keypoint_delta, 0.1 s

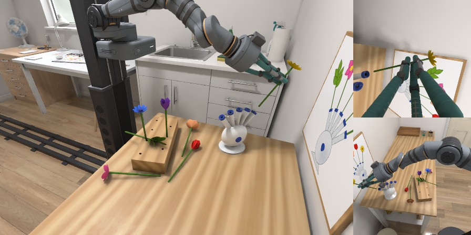R 356 206 588, 87 49 -3, 39 -66 64, 10. Base. Camera 464, 0 52 85, 100 0 0

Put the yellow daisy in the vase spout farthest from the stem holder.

R496505497501497504497503498
